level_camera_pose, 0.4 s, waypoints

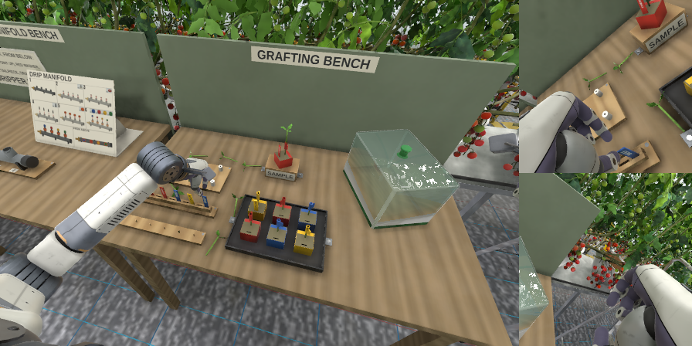R 491 321 306, 27 92 29, 63 -40 67, 16, tips 17 25 107, 17 69 108, 6 43 74, -10 40 66, -22 39 60. L -172 544 478, 0 100 0, -25 0 -97, 5, tips 15 -32 124, 16 -61 125, 6 -44 74, -10 -40 66, -21 -39 59. Base. Head 15 45. Camera 665, 0 71 71, 100 0 0
R623580326527592529563460567016t500500500i500500500m500500500r500500500l500500500 L457636370500600500475500403005t500500500i500500500m500500500r500500500l500500500 B500500500 E500500

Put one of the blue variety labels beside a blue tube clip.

L457645370500600500474500403005t500501500i500499500
